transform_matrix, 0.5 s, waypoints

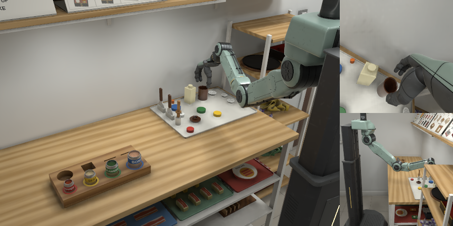R 843 -80 109, 1 0 -100, 100 7 1, 73, tips 20 10 149, 31 102 150, 9 102 150, -13 48 79. Base. Camera -670 796 928, 79 -35 -51, -40 -92 2
matrix: -0.071 0.997 0.006 0.843 0.997 0.071 0.004 -0.080 0.004 0.007 -1.000 0.109; gripper: 0.073; thumb: 0.020 0.010 0.149; index: 0.031 0.102 0.150; middle: 0.009 0.102 0.150; ring: -0.013 0.048 0.079
base: 0.000 0.000 0.000

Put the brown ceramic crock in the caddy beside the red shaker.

matrix: -0.071 0.997 0.010 0.843 0.997 0.071 0.003 -0.079 0.002 0.010 -1.000 0.106; gripper: 0.074; middle: 0.008 0.102 0.150
base: 0.000 0.000 0.001
